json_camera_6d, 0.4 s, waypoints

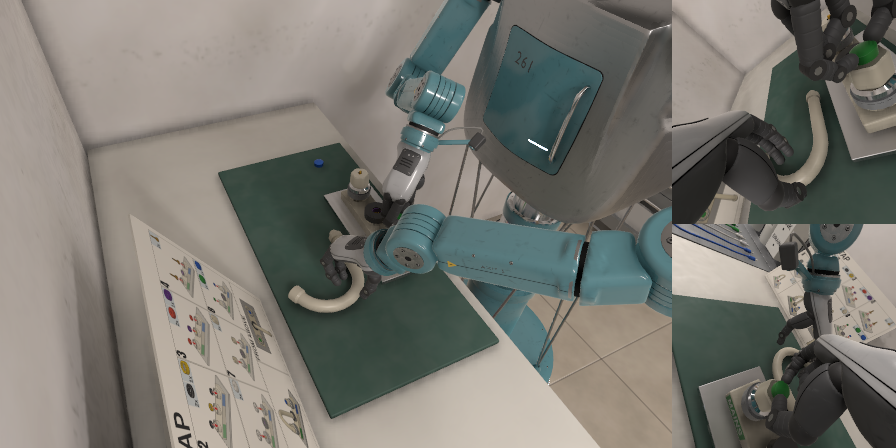R 110 -6 835, -5 70 71, -58 56 -59, 7, tips 16 31 107, 19 62 109, 7 45 63. L 27 102 787, -3 71 70, 78 46 -43, 35, tips 15 -22 124, 24 -72 125, 6 -72 125. Base. Camera 1480, 3 -71 -70
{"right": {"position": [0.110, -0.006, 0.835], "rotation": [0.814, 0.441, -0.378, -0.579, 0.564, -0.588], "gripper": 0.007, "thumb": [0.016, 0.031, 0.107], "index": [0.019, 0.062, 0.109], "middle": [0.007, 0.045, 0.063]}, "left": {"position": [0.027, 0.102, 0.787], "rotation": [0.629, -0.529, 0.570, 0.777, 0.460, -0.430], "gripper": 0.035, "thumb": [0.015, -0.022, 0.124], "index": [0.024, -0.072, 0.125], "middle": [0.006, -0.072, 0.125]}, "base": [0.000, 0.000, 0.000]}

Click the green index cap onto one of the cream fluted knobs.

{"right": {"position": [0.111, -0.008, 0.834], "rotation": [0.814, 0.441, -0.378, -0.579, 0.563, -0.590], "gripper": 0.000, "thumb": [0.020, 0.052, 0.094], "index": [0.022, 0.041, 0.095], "middle": [0.007, 0.044, 0.063]}, "left": {"position": [0.028, 0.101, 0.787], "rotation": [0.629, -0.529, 0.570, 0.777, 0.460, -0.430], "gripper": 0.036, "thumb": [0.015, -0.021, 0.124], "index": [0.024, -0.072, 0.125], "middle": [0.006, -0.073, 0.126]}, "base": [0.000, 0.000, 0.000]}
